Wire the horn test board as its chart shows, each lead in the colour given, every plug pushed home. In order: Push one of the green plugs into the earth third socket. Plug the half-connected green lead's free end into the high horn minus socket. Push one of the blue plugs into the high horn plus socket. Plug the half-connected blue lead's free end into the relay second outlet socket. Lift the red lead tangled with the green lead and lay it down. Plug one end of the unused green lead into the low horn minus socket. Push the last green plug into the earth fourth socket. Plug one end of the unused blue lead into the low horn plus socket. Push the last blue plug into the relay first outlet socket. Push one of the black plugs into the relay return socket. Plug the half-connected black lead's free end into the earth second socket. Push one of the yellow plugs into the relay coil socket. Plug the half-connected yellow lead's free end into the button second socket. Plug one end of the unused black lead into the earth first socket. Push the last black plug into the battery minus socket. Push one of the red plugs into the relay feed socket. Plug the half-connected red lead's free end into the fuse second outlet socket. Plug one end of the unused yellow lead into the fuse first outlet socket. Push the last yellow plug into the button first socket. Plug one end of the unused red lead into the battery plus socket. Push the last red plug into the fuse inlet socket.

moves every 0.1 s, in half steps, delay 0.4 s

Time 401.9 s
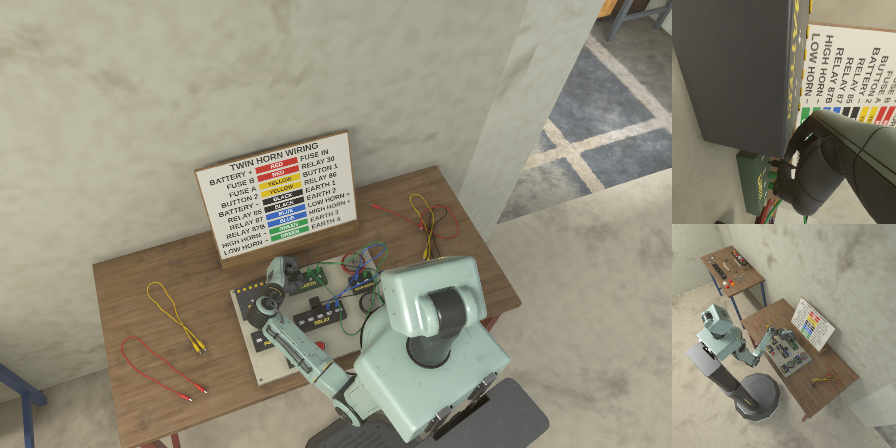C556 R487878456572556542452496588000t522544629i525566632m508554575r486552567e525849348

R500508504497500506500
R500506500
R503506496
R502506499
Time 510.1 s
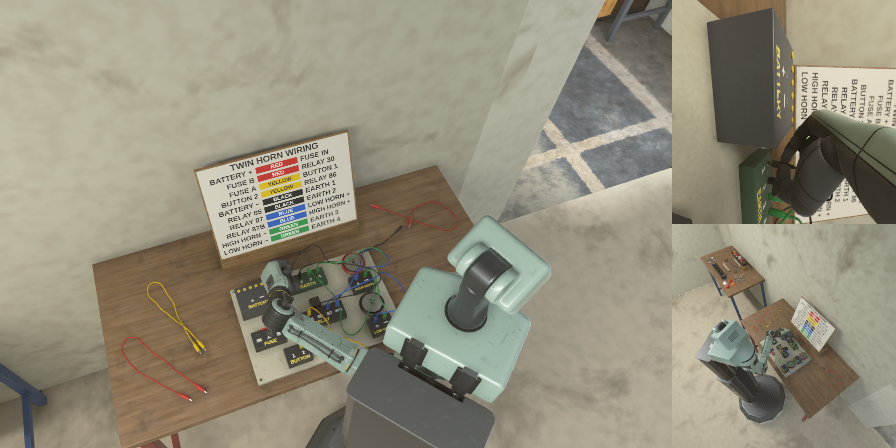C556 R480878454551566555430494572000t522543629i525566631m508554576r487551567e549848362

R502502495t504524486i505477483
R501502497503500496500
R498504501503500494500m500500499
R502506499503500494500r500500499
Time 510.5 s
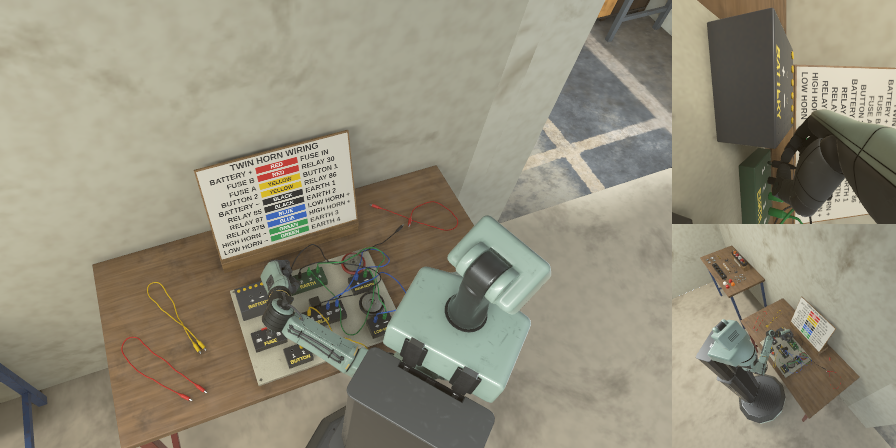C556 R480878453551566555430494572000t523543629i525566631m508554576r487551568e549848362

R505506497504500495500
R503506501
R500508504498500501500
R503508501496500502500
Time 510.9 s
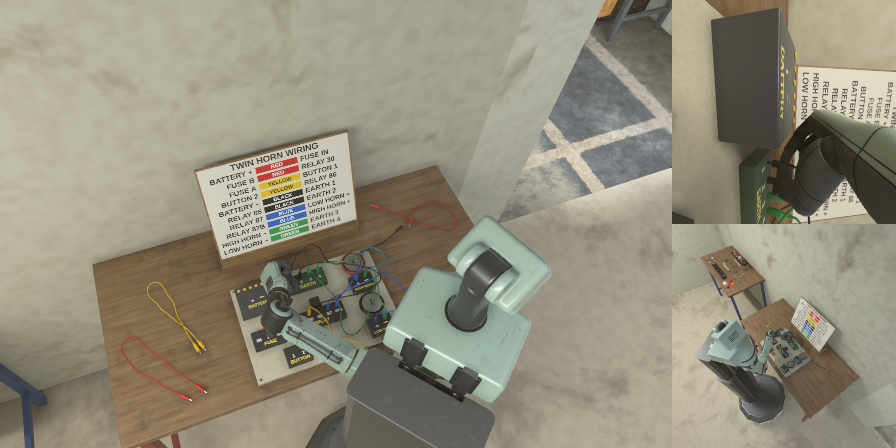C556 R480878453553562557430495571000t523544629i525566632m508554576r487551568e549848362

R504508495495500503500
R502508499496500505500
R497508504496500505500
R500506500
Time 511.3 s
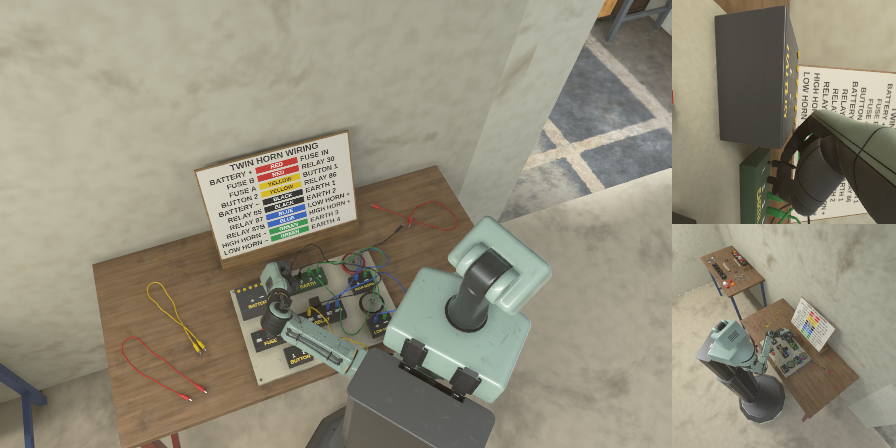C556 R480878454553562557430494571000t522544629i525566632m508554575r487551567e549848362

R503506494
R501506497
R498506501497500499500
hold
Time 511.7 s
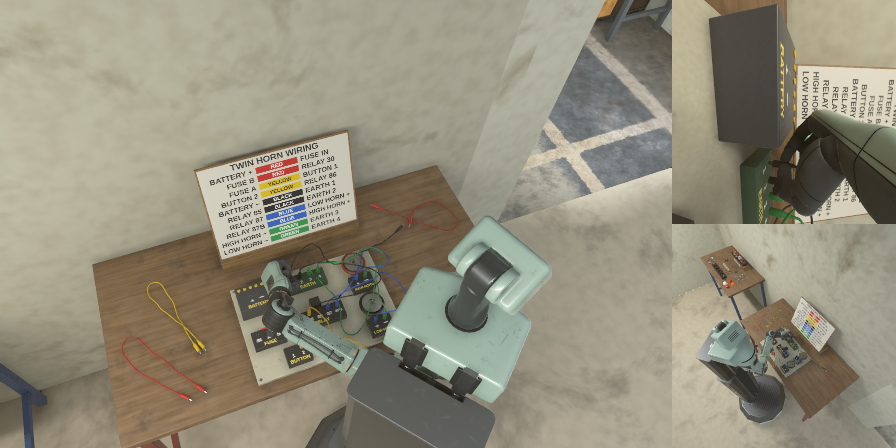C556 R480879454552565556430494572000t522544629i525566632m508554575r487551567e549848362

R499504498
hold
hold
R501504497
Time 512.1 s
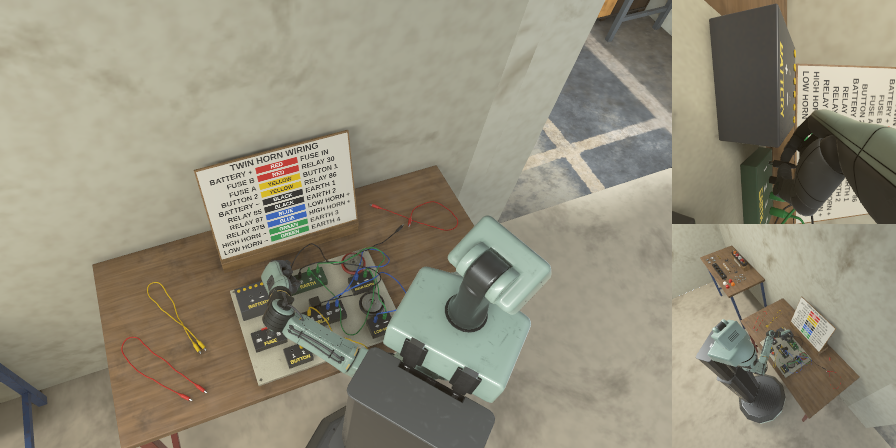C556 R480879454552565555430495572000t521544629i525566632m508554575r487551567e549848362

hold
Rt506522487i505476482
hold
hold
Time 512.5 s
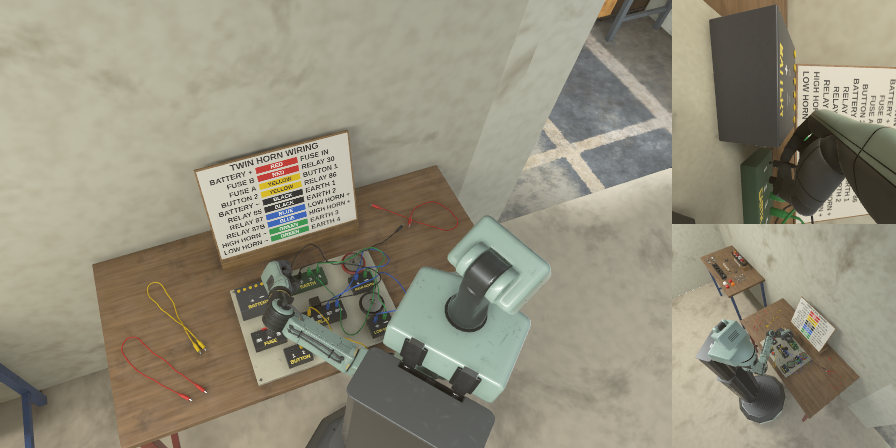C556 R480879454552565555430495572000t522544629i525566632m508554575r487551567e549848362

hold
hold
R499508498
R498512496
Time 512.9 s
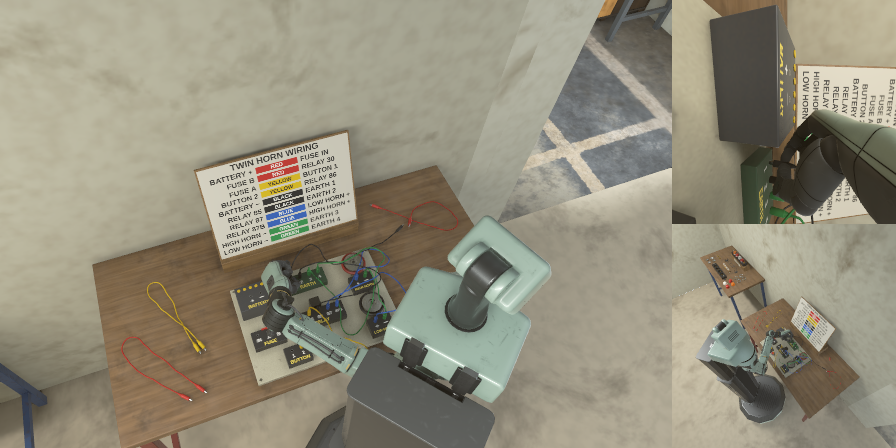C556 R480879454552565555430495572000t522544629i525566632m508554575r487551567e549848362

R501514497
R503516496
R504518498
R504518500
R502520499
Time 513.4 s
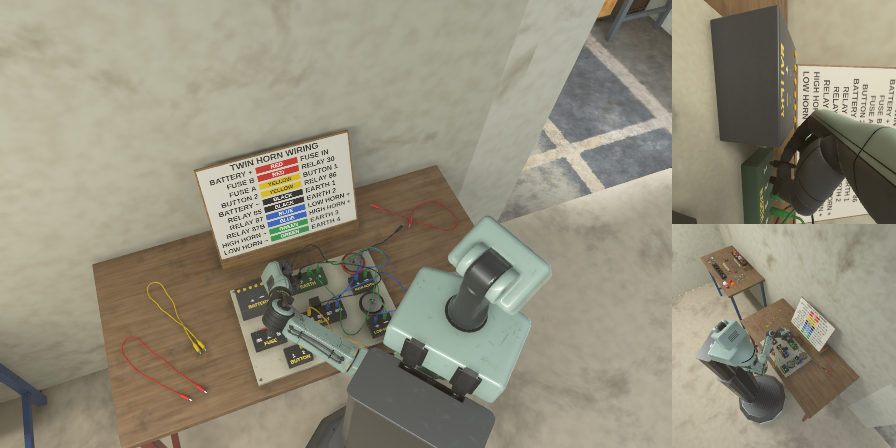C556 R480879454552565555430494572000t522544629i525566632m508554575r487551567e549848362

R499522498t504523486i506476483
R500516496
hold
hold
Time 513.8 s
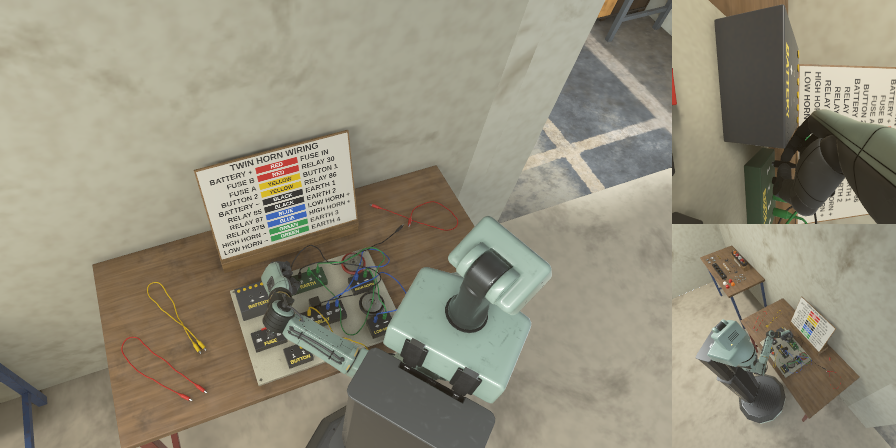C556 R480881454551565555430494572000t522544629i525566632m508554575r487551567e549848362

R503514496
hold
hold
R502506499
R500498500
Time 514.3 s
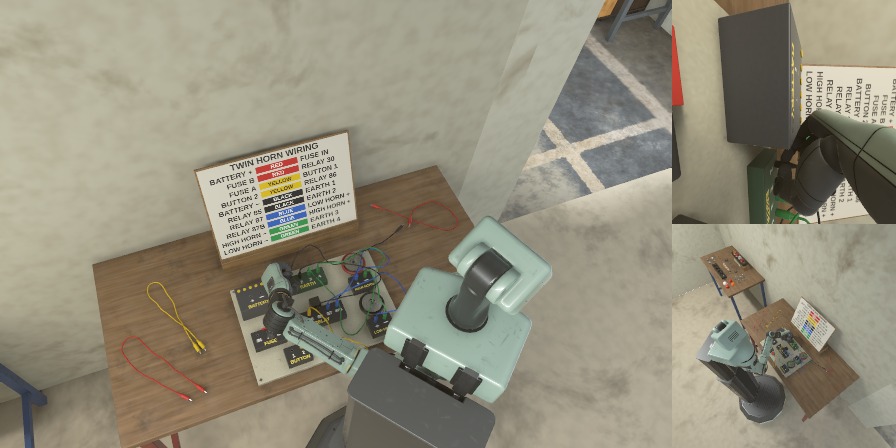C556 R480881454551566555430494572000t521544628i524567632m508554575r487551567e549848362

R500496500
R500494500
Rt504520489i505479486
Rt503519489
Rt503521487i505478484
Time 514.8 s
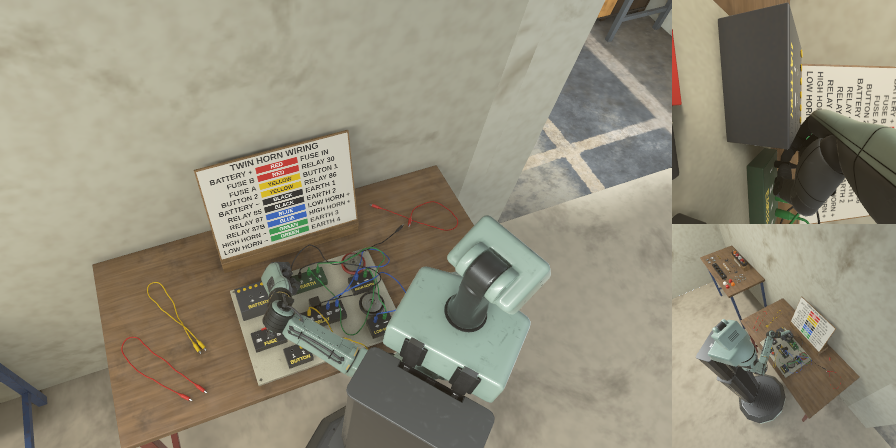C556 R480881454552566555430495572000t521544629i524566632m508554575r487551567e549848362

Rt504524485i506476482
hold
hold
hold
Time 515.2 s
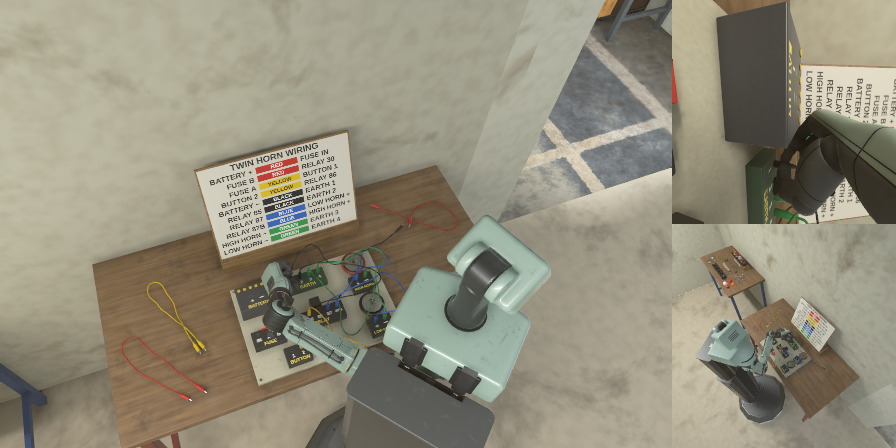C556 R480881454552565555430495572000t522544629i524566632m508554575r487551567e549848362

R499502498t502513493i503487492
R499504498t501500500i500499500
Rt500499500i499500500
Rt500499500i498501500
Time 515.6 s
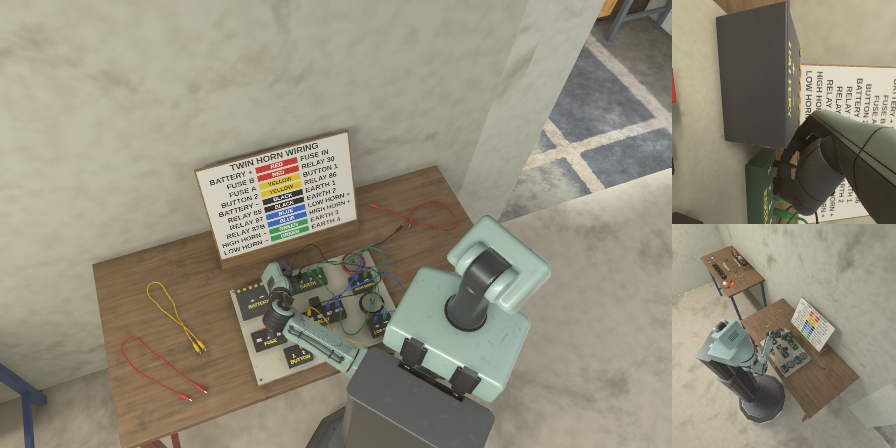C556 R480881454552565555430495572000t522544629i524566632m508554575r487551567e549848362

Rt500499500i499501500
Rt500499500
R501498497t500495500i499505499m500500501r500500501
R497492495t501492500i499510498m500499506r500498506
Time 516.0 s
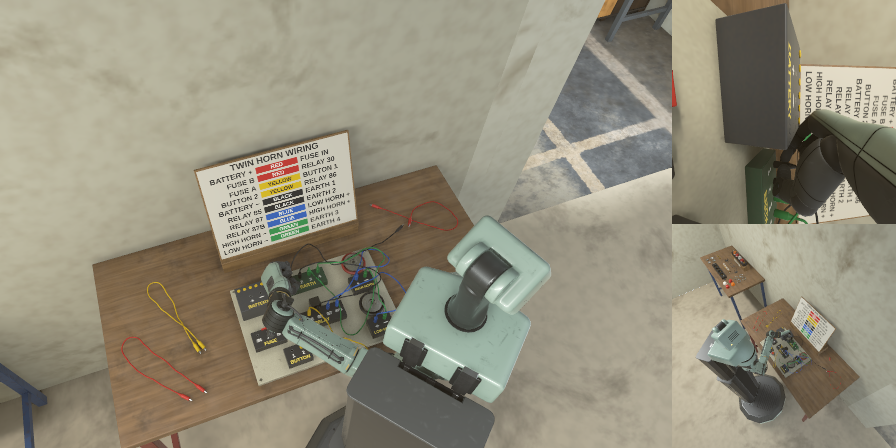C556 R480881454552566555430495572000t522543629i525567633m508554575r487551567e549848362

R491480491499500503500i499510498m500499507r500497508
R485464488497500504500t500498500i499504499m500500507r500497508
R483450484496500505500m500500507r500499506
R483444484494500505500i500498500m500499506r500500504
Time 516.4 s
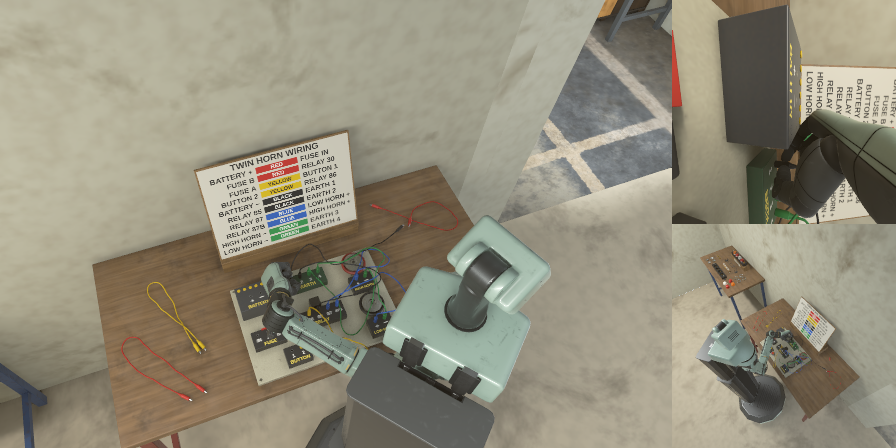C556 R480880453552566555430495572006t522538629i524573632m508554577r487551569e549848362

R487454489494500505500m500499504
R492468493
R497484495498500501500m500500501r500500501
hold
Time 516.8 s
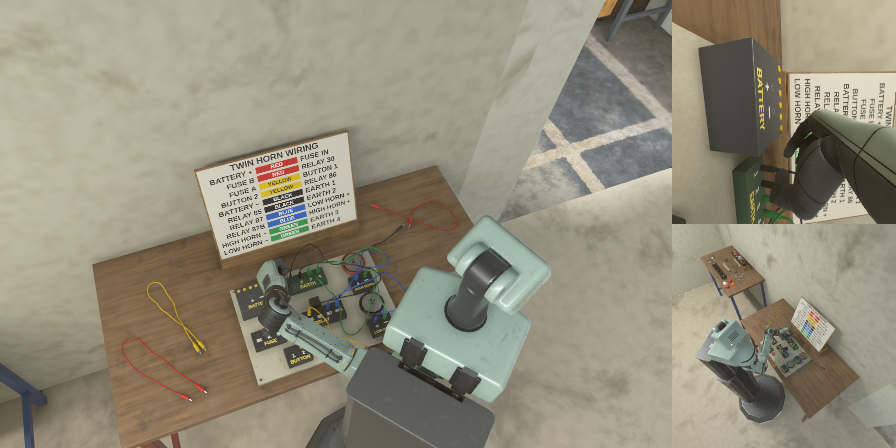C556 R476871450549569553430495572010t522536629i523577631m508553587r487548578e547848363

hold
hold
R502494504498506501500
R505488504497514504500
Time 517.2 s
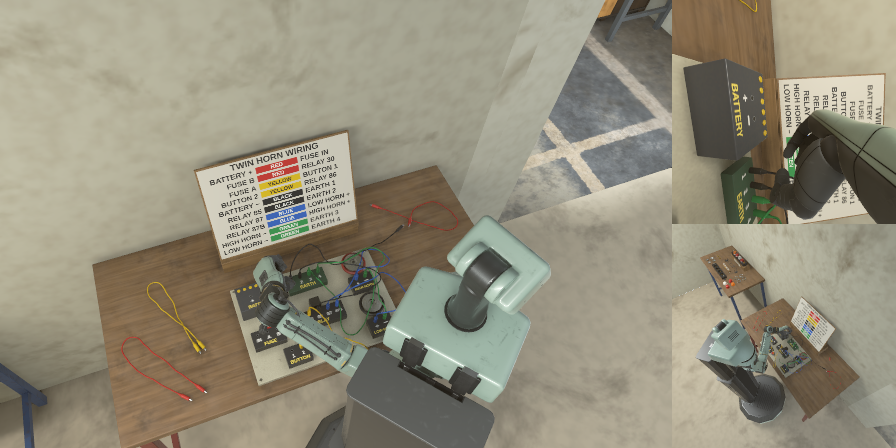C556 R475866448548571552430495571009t522536629i523576631m508552589r487548580e545847363

R510480506493524508500
R516472510490532512500
R518462513489542514500
R524460517489550517500
R533464521490550519500
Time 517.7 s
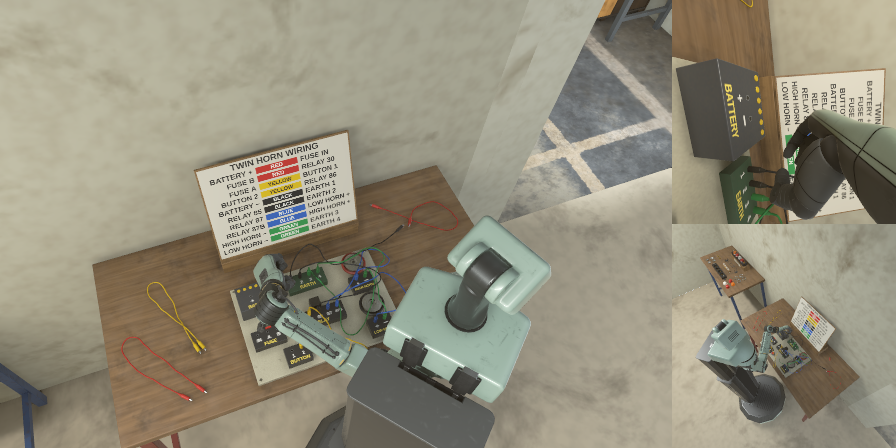C556 R476865449550573547436495576009t522536629i523576631m508552589r487548580e542846365

R546470528491550518500
R564480537494550519500
R577488544497548520500
R587494550497546520500
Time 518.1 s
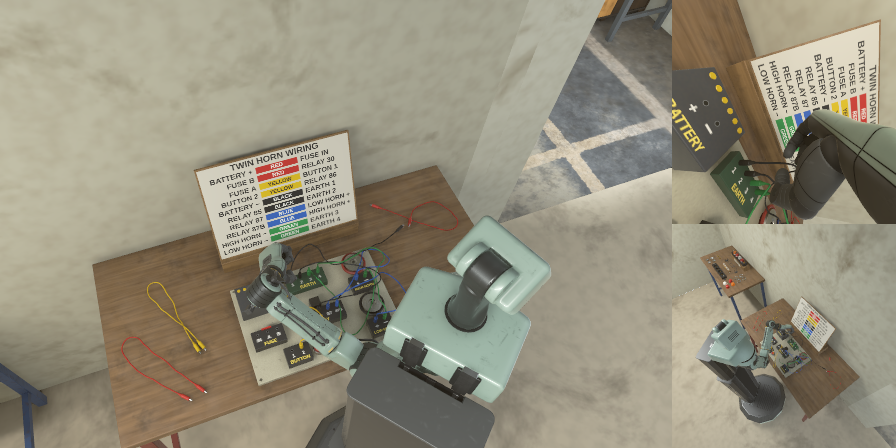C556 R481858451552582524465495593009t522536629i523576631m508552589r487548580e533842372

R593498553498546519500
R594500555503546519500
R594500555505546518500
R594500555507544517500
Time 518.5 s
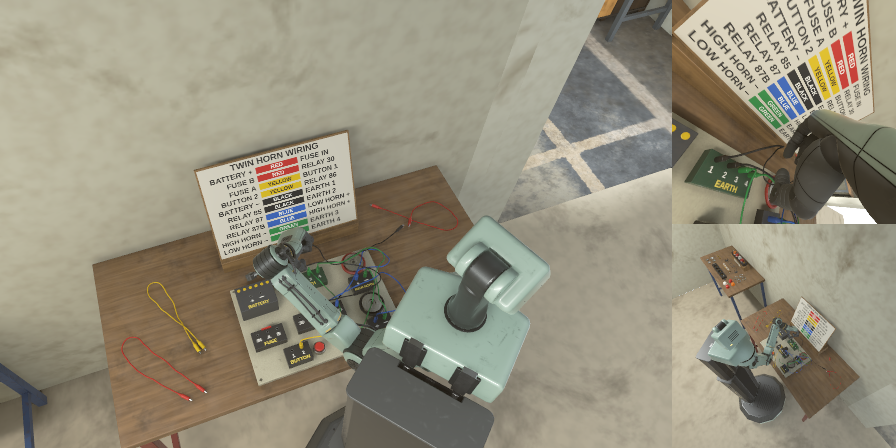C556 R495854459543590502501497600009t522536629i523576631m508552589r487548580e534841380

R596500554507544517500
R595500552509546518500
R593500553510546515500
R593500553512546514500
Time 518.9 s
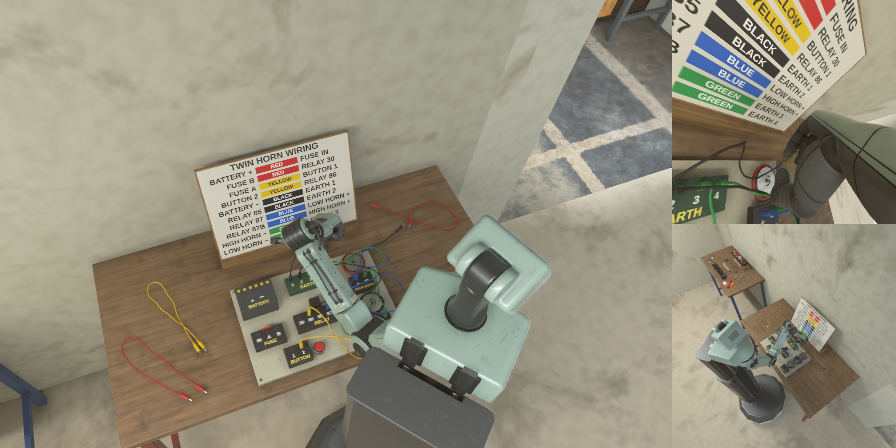C556 R515854470527596490536499593009t522536629i523576631m508552589r487548580e540840388

R592500551514546513500
R586504548515546512500
R579510544517548511500
R564518537519548510500
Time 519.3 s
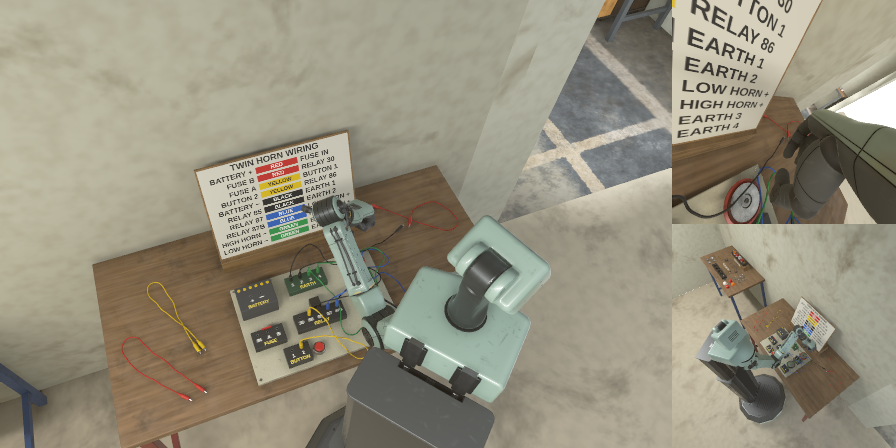C556 R535855482510599490566501575009t522536629i523576631m508552589r487548580e547838396

R548526527520550508500
R532536517522550507500
R523542513522552504500
R518546509522552502500
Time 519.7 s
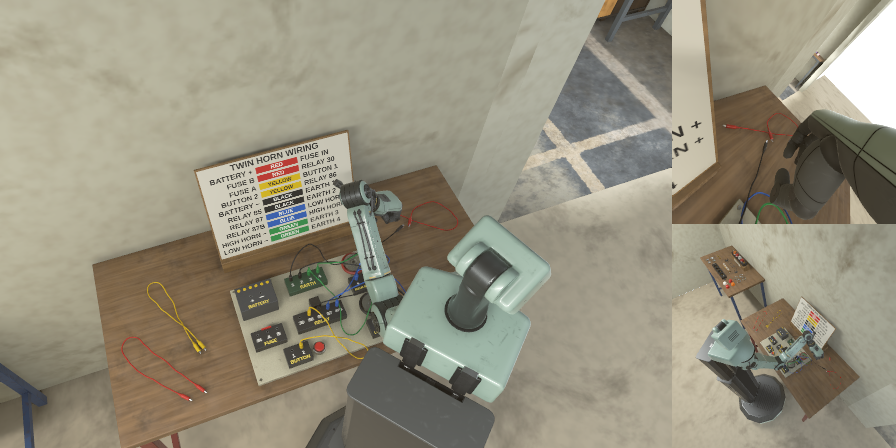C556 R552856493498600500588502547009t522536629i523576631m508552589r487548580e552836402

R518546509523552501500
R519546510524552499500
R517544511523554497500
R517544511522554495500
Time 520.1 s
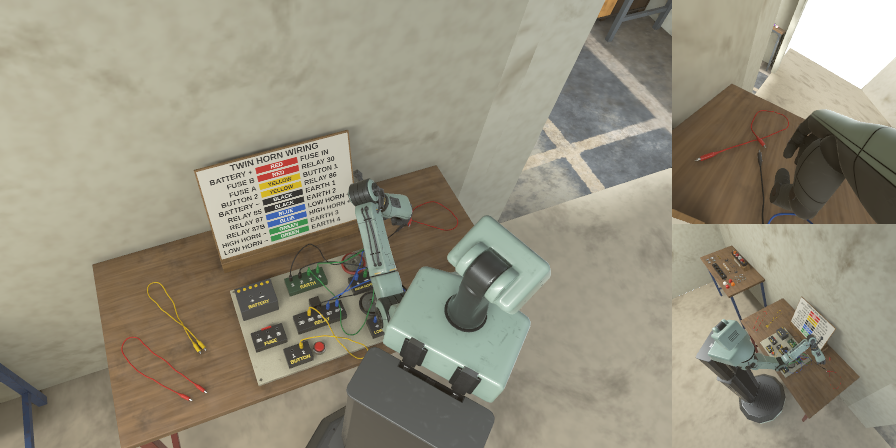C556 R559865498496598517600503510009t522536629i523576631m508552589r487548580e553836403

R515544512521550496500
R514546511518544495500
R511542508512536494500
R506536503509522495500
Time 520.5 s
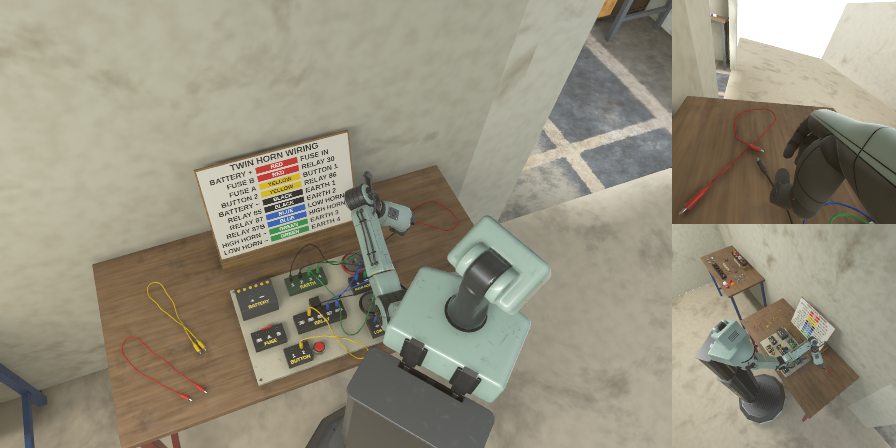C556 R564875501507594534595503470009t522536629i523576631m508552589r487548580e552834406

R504530503505512497500
R503520501
R502512499
hold
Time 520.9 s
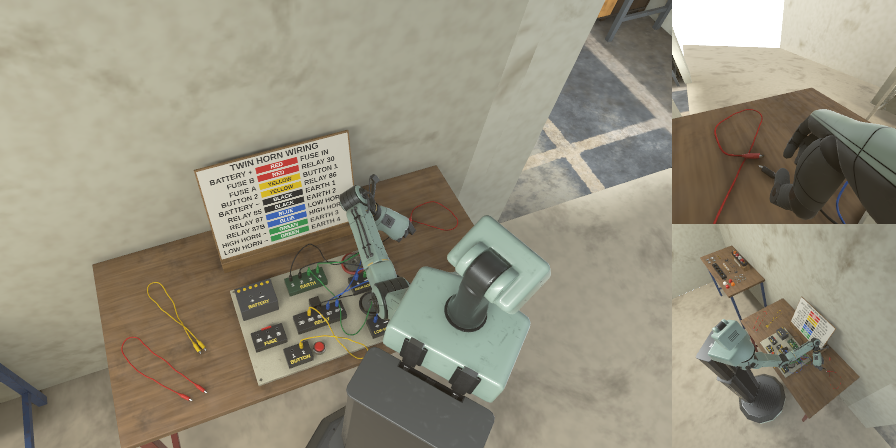C556 R567884503523589540582505443009t522536629i523576631m508552589r487548580e550829412

hold
hold
R502504504
R504510507500502500500
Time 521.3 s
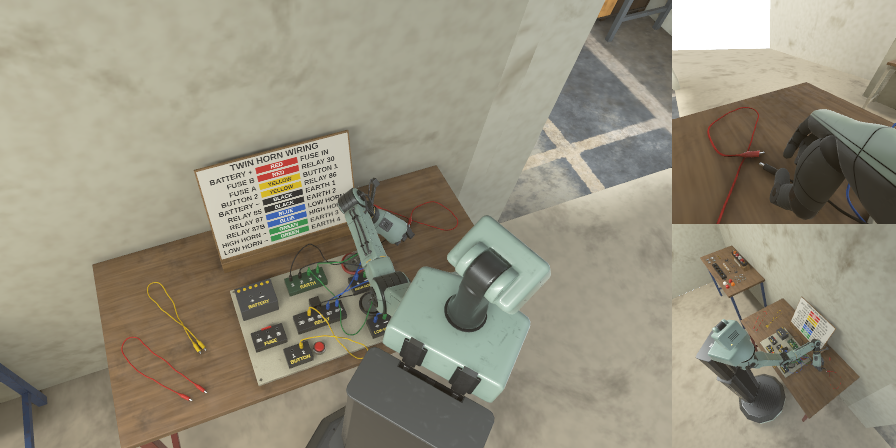C556 R568888503525588540580505441009t522536629i523576631m508552589r487548580e550828413

R506516512
R507522514501502502500
R507524510
R503520505500502500500
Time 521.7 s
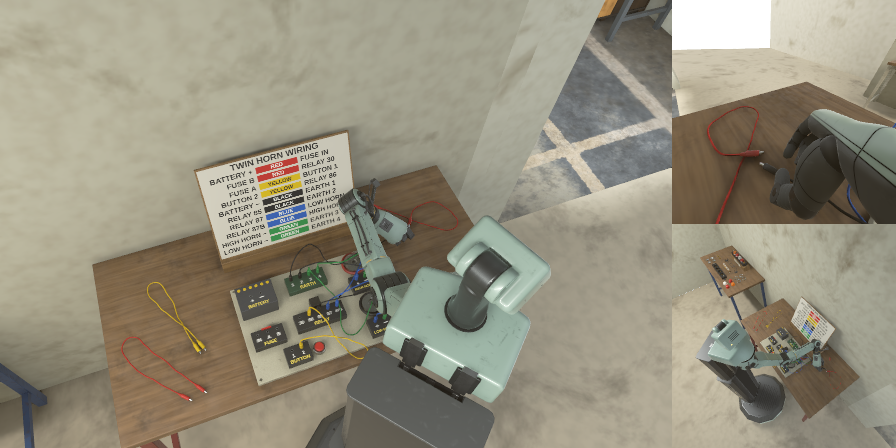C556 R568889504525588540580505440009t522536629i523576631m508552589r487548580e550827415

R501514502
R501508502
R500506500
hold
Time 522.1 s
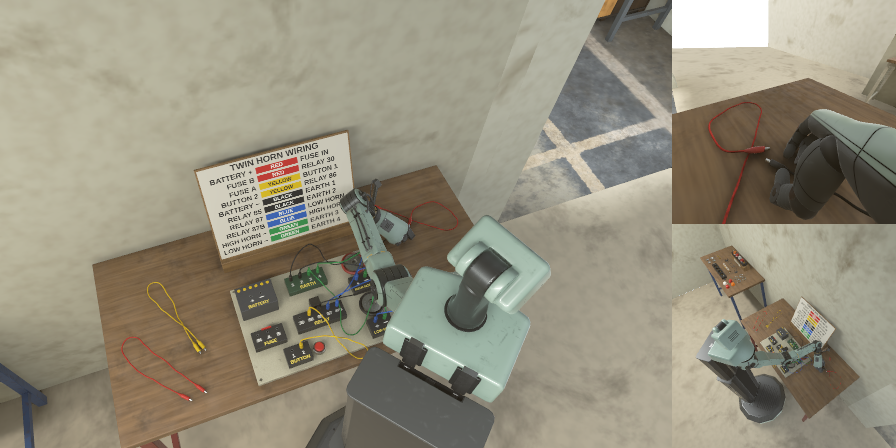C556 R569894506525588540579505439009t522536629i523576631m508552589r487548580e549824419

R500504500
hold
Rt500501500i500499501
Rt500504500i500496501
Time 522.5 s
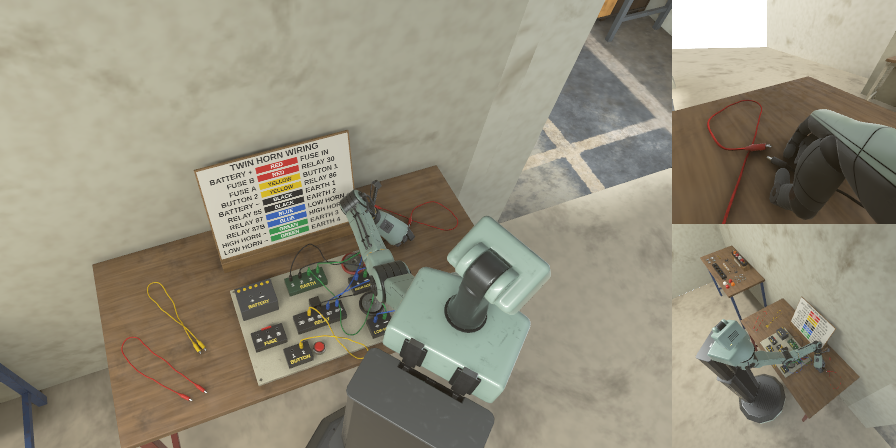C556 R569895507525588540579505439009t522536629i524576630m508552589r487548580e549823419

hold
Rt500504499i500495500
Ri500495500
Rt500502500
Rt500502500i500496500
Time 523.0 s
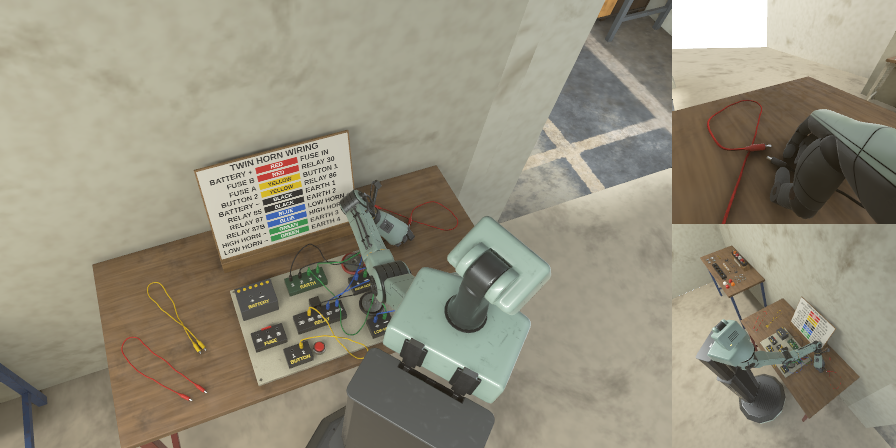C556 R570895506525588540579505439004t522539629i524573630m508552589r487548580e549823419

Rt500503500i500496500
Rt500499500i500500501
Rt500502499i500499499m500500499r500500499
Rt501505498i501495498m500500496r500500496
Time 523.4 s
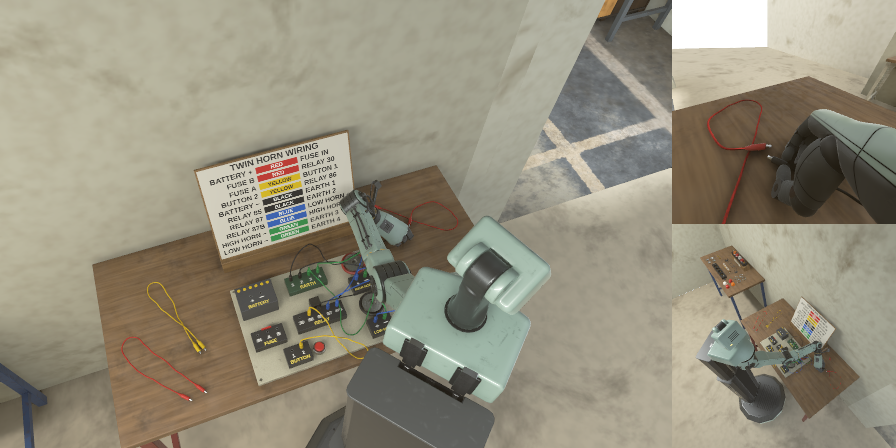C556 R569895507525588540579505439000t522542629i524568630m508552589r487548580e549823419

Rt501507498i501494498
Ri501495498m500500496r500500496
R500500500m500500496r500500497
R500498500m500500496r500500497
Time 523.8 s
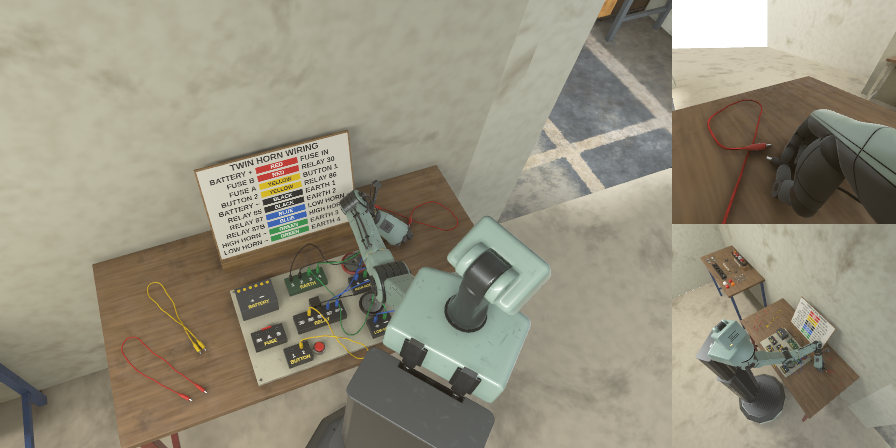C556 R569895507525588540579505439000t522542628i525567630m508552588r487548578e549823419

R500492500t501504498m500500496r500501497
R500484500t500502499i500497499m500500496r500501497
R500476500i500498499m500501497
R502474499m500501500r500501499
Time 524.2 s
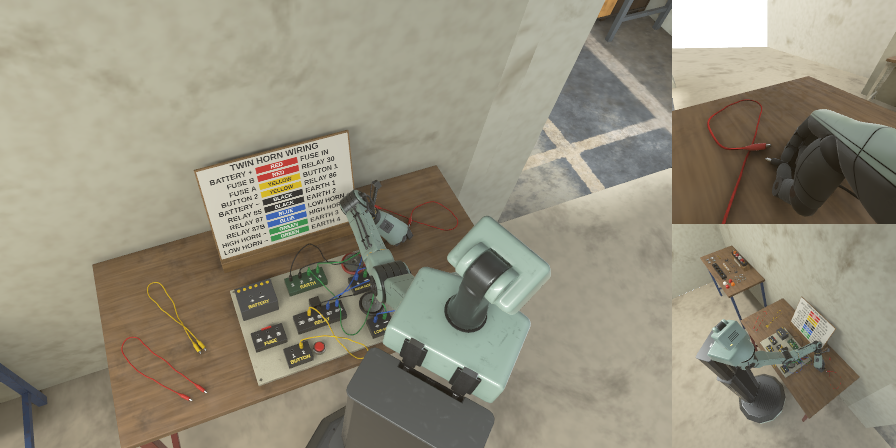C556 R569895507525588540579505439000t522544628i525566631m508552582r487548573e549823419

R502472499r500501500
R500472500m500500502
R500476500
R500484500
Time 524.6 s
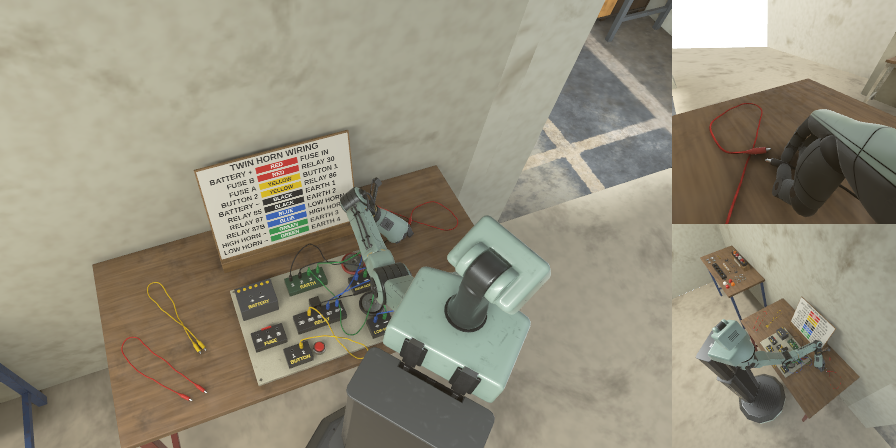C556 R569890507525588540579505439000t522543628i525567631m508553578r487550570e550825418

R500492500
hold
hold
hold
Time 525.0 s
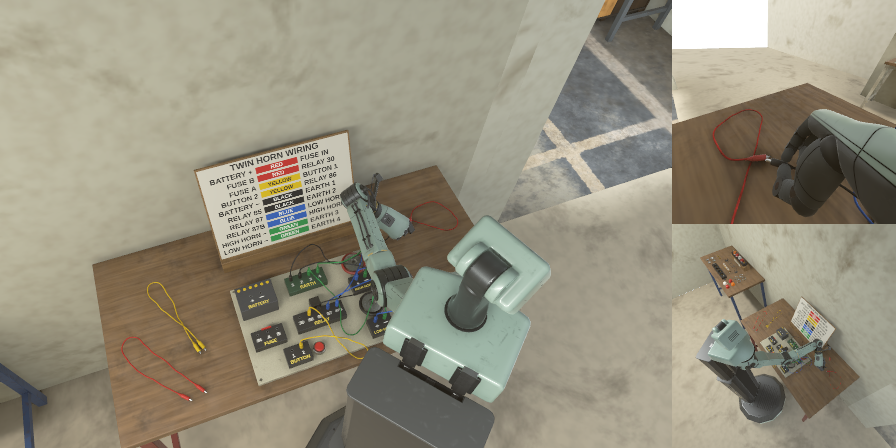C556 R569885506525588540579505439000t522543628i525567631m508553580r487550571e550826417

R497488495498494501500t501503499i501496498
R494474492496486500500m500500498r500501499
R488458486495476498500t501504498i501495497m500500497r500501498
R483444480493468499500t501505498m500501497
R479432477490462498500t501506498i501494497r500500498
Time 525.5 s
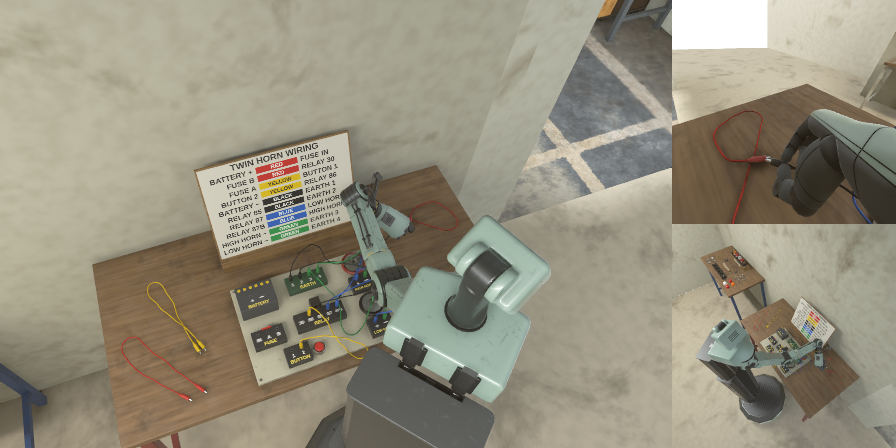C556 R569885507525588540579505439000t522543628i525567631m508553580r487550571e550826416

R476426476489458497500t501507497i501493496
R468426474488456495500t501508497i501492496m500500499
R456430471488452495500t501508496i502491495r500501499
R444434466487450493500t501509496
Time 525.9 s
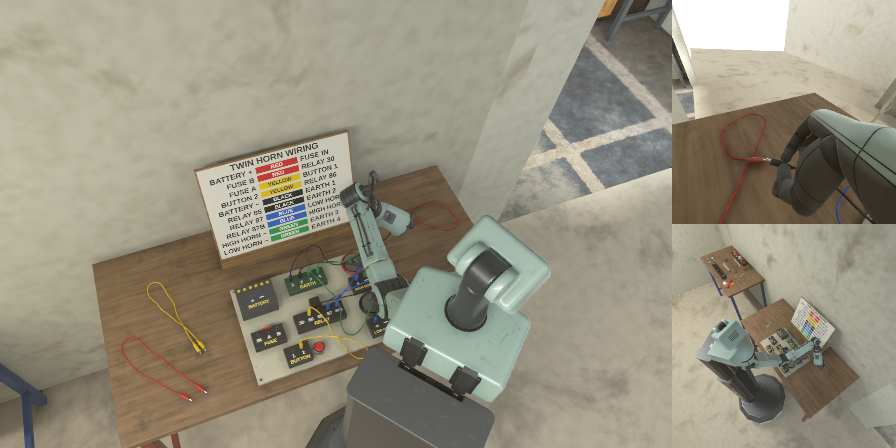C556 R566874503517590540590502456000t522543628i525566631m508554577r487551569e551833407

R431440462488448490500
R423446461490448489500
R419450461490446489500
R416456460489448488500
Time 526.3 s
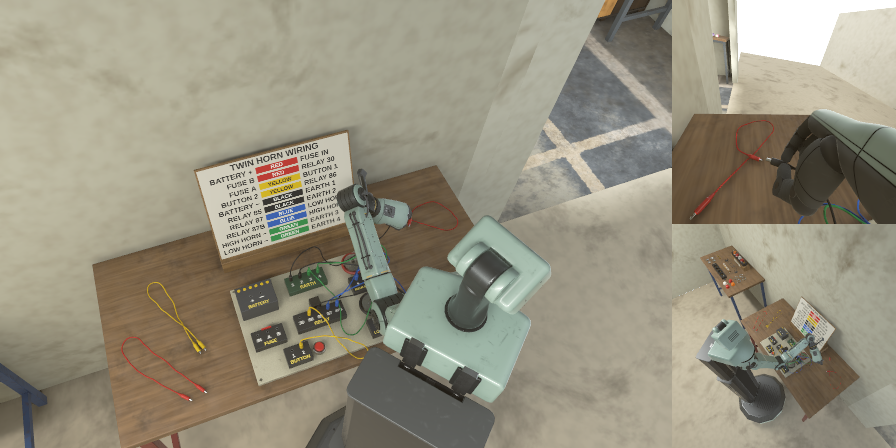C556 R557859497507593536599497490000t522544628i525566631m509554576r487552567e550838398

R414462464489450488500
R410474466487450489500
R406486466485452488500
R404492467485452488500
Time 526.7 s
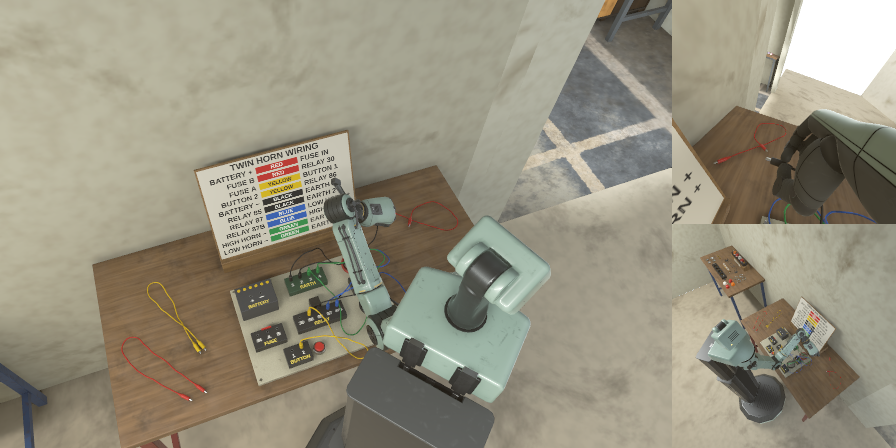C556 R540847488501596530595489530000t522544628i525566631m509554576r487552567e546840391

R402494467484452486500
R401496466485454485500
R401498466489454483500
R406504461490456480500
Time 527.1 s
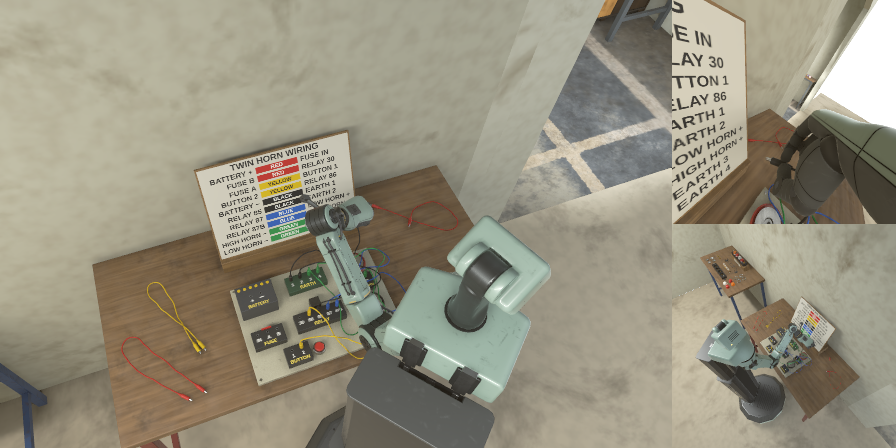C556 R520842479502598520576485563000t522544628i525566631m509554576r487552567e540840388

R411510454488456477500
R416518447487458475500
R423526439488460472500
R427532434490460472500
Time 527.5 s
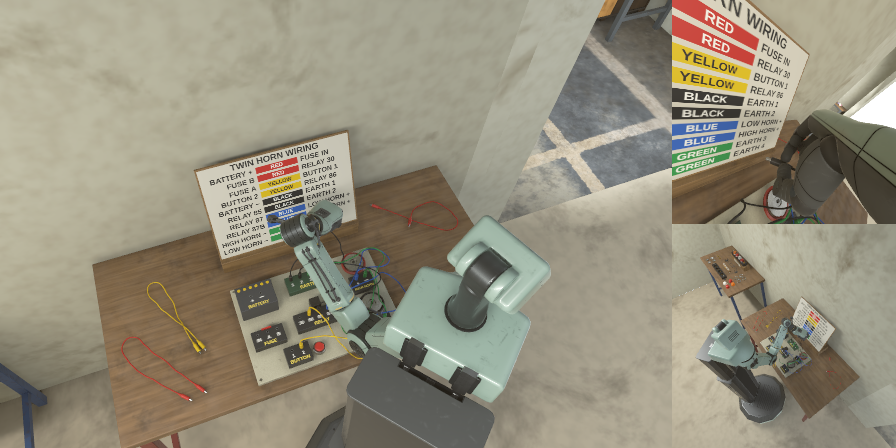C556 R499841471510599513547484587000t522544628i525566631m509554576r487552567e532838385

R428536431492460471500
R428536431495460469500t501507497i501492496
R428536431497460468500t501506497i501493496
R436534437499464471500t501504498i500495497m500500499
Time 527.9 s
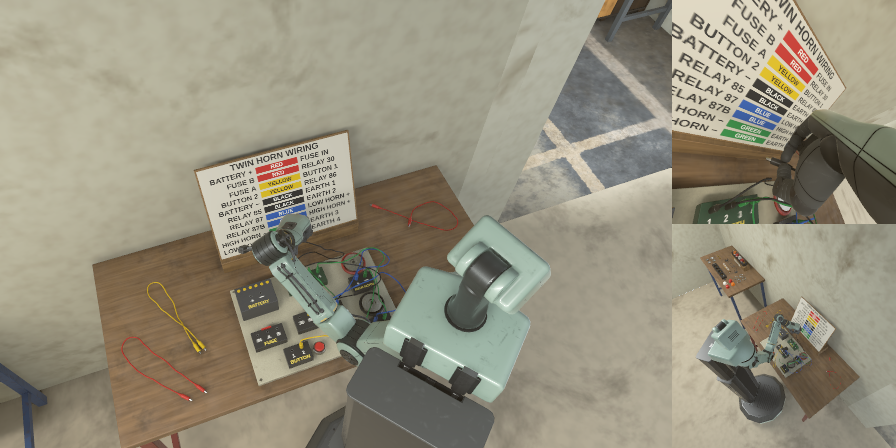C556 R482846458528596510514486598000t522544628i525566631m509554576r487552567e526838379

R445534445501470477500i501495497
R462536461502478483500
R479536477500488491500
R491534491499494498500t501505498
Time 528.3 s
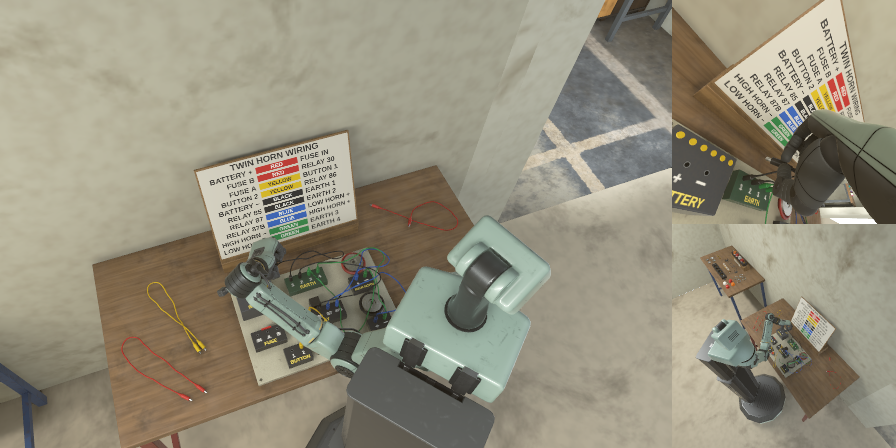C556 R467853444546587518481490598000t522544628i525566631m509554576r487552567e522838371

R497530499500498500500t501504498
R500524500
R500516500m500500501
R500508500
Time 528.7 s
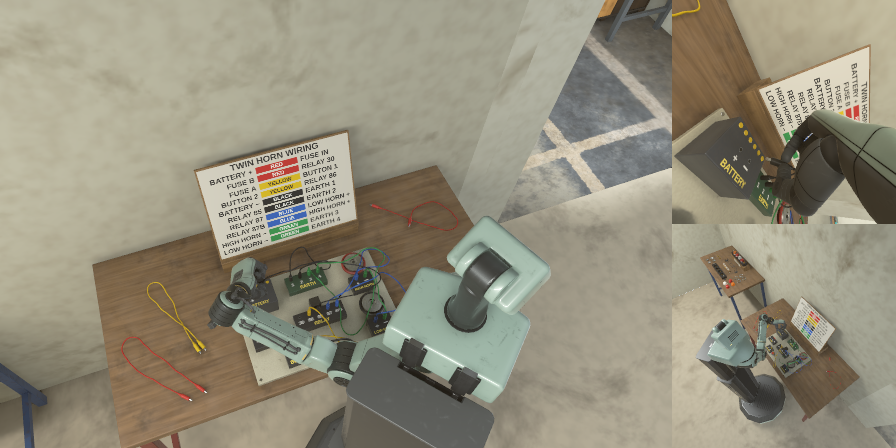C556 R460861436553581526466492594000t522543628i525566631m509554575r487552567e522838368

hold
hold
hold
hold
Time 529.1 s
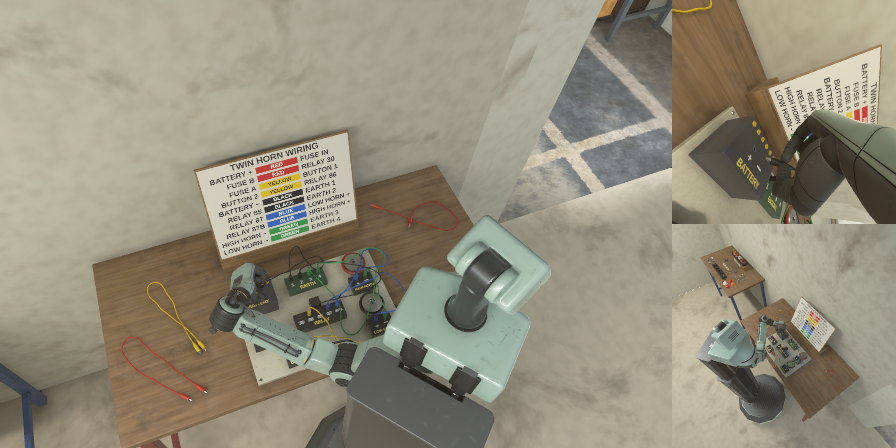C556 R460866437553580527466492594000t522543628i525566631m509554576r487552567e522839367

hold
R500500500499500498500
R505506504501500488500
R506512508502500478500
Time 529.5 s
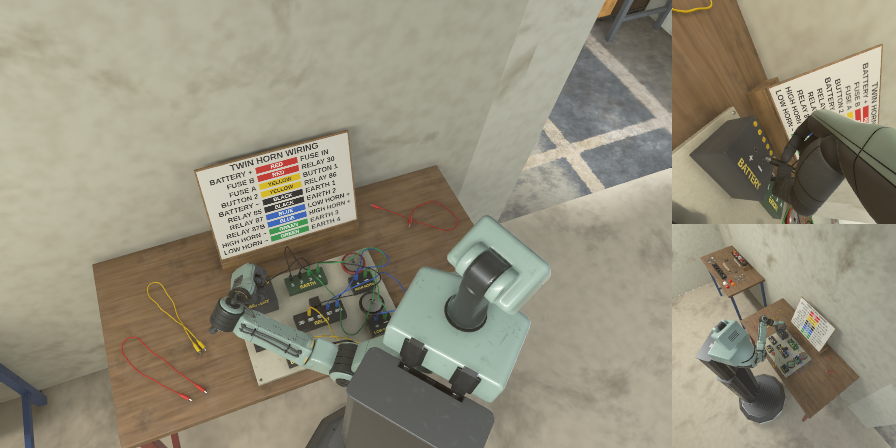C556 R460866437553581527466492594000t522543628i525566631m509554576r487552567e523839367

R505510506503500485500
R504508507502500495500
R505508506
R505506504
